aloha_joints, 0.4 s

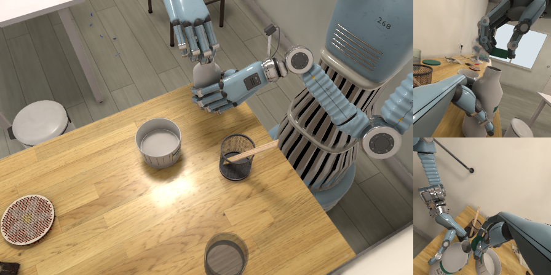R joints 56 67 -17 91 112 -85 -39, 511 -192 218, 1 -1 -100, 27 96 -1, 35, tips 17 64 127, 26 115 128, 6 116 128, -11 106 122, -28 109 106. L joints 40 12 -51 116 -6 -70 105, 489 -186 73, 7 -81 -58, -100 -9 0, 72, tips 16 -41 129, 25 -128 128, 6 -131 128, -11 -129 122, -27 -128 106. Torso joints 395. Camera 892 275 806, -34 -39 -86, -76 65 1
[0.690, 0.212, -0.892, 2.026, -0.107, -1.227, 1.830, 0.67, 0.016, -0.041, 0.129, 0.025, -0.128, 0.128, 0.006, -0.131, 0.128, -0.011, -0.129, 0.122, -0.027, -0.128, 0.106, 0.983, 1.168, -0.302, 1.590, 1.958, -1.487, -0.679, 0.32, 0.017, 0.064, 0.127, 0.026, 0.115, 0.128, 0.006, 0.116, 0.128, -0.011, 0.106, 0.122, -0.028, 0.109, 0.106, 0.395]

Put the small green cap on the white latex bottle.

[0.690, 0.211, -0.891, 2.024, -0.105, -1.229, 1.830, 0.53, 0.016, -0.055, 0.130, 0.024, -0.114, 0.127, 0.006, -0.124, 0.127, -0.011, -0.126, 0.122, -0.027, -0.128, 0.106, 0.932, 1.168, -0.277, 1.631, 2.005, -1.514, -0.740, 0.19, 0.019, 0.085, 0.123, 0.023, 0.096, 0.125, 0.006, 0.104, 0.125, -0.011, 0.106, 0.122, -0.028, 0.109, 0.106, 0.395]
